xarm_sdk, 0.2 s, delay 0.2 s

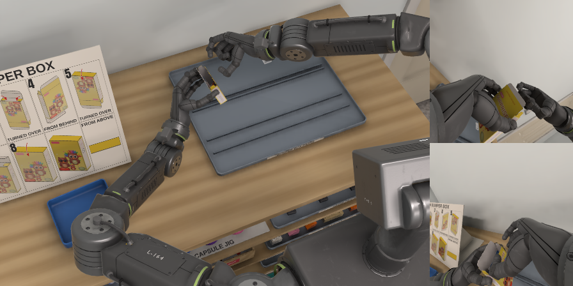R 607 45 230, -5 74 -67, 100 8 1, 20, tips 14 16 91, 14 62 92, 5 37 62, -8 34 56, -18 33 50. L 601 61 184, 5 -93 37, -100 -7 -4, 56, tips 13 -6 105, 18 -74 106, 3 -74 105, -10 -74 103, -23 -71 92. Base. Camera -112 394 1182, 47 -24 -85, -40 -91 3
right.set_servo_cartesian([607.0, 44.6, 230.3, 178.9, -47.6, 95.5])
right.set_gripper_position(215)
right.move_thumb(13.6, 16.3, 90.6)
right.move_index(14.1, 62.1, 91.8)
right.move_middle(5.0, 36.5, 62.4)
right.move_ring(-8.0, 33.6, 55.5)
right.move_little(-18.2, 32.7, 49.6)
left.set_servo_cartesian([600.8, 61.0, 183.5, -6.8, -68.4, 100.5])
left.set_gripper_position(585)
left.move_thumb(13.2, -5.8, 104.6)
left.move_index(17.7, -74.0, 105.8)
left.move_middle(3.2, -73.9, 105.3)
left.move_ring(-10.5, -73.6, 102.5)
left.move_little(-23.3, -70.9, 91.8)
base.move(0.0, 0.0, 0.0)

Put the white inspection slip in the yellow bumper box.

right.set_servo_cartesian([645.7, -49.0, 211.4, 179.4, -31.6, 93.9])
right.move_thumb(13.6, 16.6, 90.7)
right.move_index(14.1, 61.4, 91.8)
right.move_middle(5.0, 36.6, 62.5)
right.move_ring(-8.0, 33.3, 55.6)
right.move_little(-18.0, 32.7, 49.7)
left.set_servo_cartesian([600.6, 58.8, 183.9, -6.9, -68.4, 100.6])
left.set_gripper_position(425)
left.move_thumb(12.8, -28.0, 101.7)
left.move_index(17.0, -62.7, 105.4)
left.move_middle(2.7, -67.1, 104.6)
left.move_ring(-10.3, -70.5, 102.5)
left.move_little(-23.3, -70.7, 91.8)
base.move(0.0, -0.1, 0.0)
